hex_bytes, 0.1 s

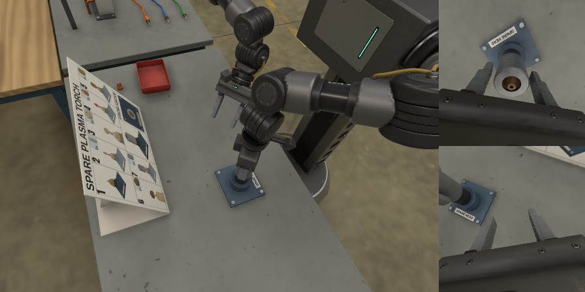R 68 653 521, -31 80 -52, -85 0 52, 58. L 129 657 362, 0 100 0, -33 0 -94, 65. Camera 1629, 7 84 54, 100 -8 0

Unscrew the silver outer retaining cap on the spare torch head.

8008008008008008007997FF803807800800800C60
